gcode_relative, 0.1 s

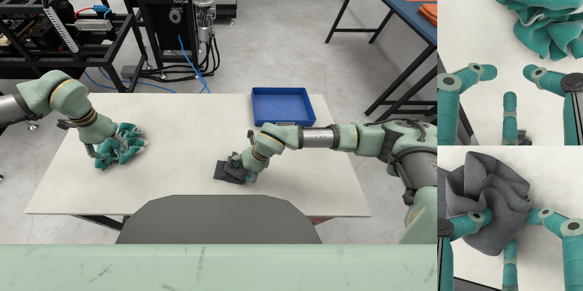R 396 -101 862, 7 18 -98, -35 -92 -19, 44, tips 0 -32 147, 25 14 147, -25 14 147. L 415 345 984, 0 0 -100, 91 42 0, 36, tips 0 26 147, 23 -13 146, -22 -13 147. Base. Head 0 57. Camera 95 1 1507, 54 0 -84, 0 -100 0

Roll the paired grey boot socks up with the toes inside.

T1 G91 G1 X0.3 Y0.8 Z0.1 A0.0 B0.0 C0.0 S35.5
T1 M100 (thumb) 0.0 0.9 0.0
T1 M100 (index) -1.9 -2.0 0.2
T1 M100 (middle) 1.4 -0.9 0.1
T2 G91 G1 X0.0 Y0.0 Z0.0 A0.0 B0.0 C0.0 S36.5
